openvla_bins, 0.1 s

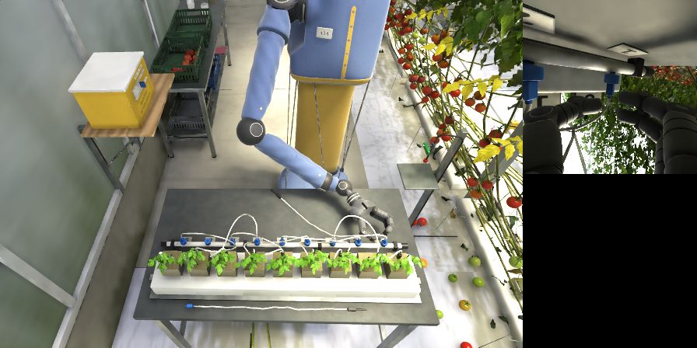R 499 253 1324, 50 73 -47, 86 -37 34, 22, tips 0 -23 159, 15 21 160, -15 22 160. Base. Camera 2056, -4 -64 -77

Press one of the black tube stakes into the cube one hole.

122 122 130 129 127 129 37 128 128 128 128 128 128 128 128 128 128 128 128
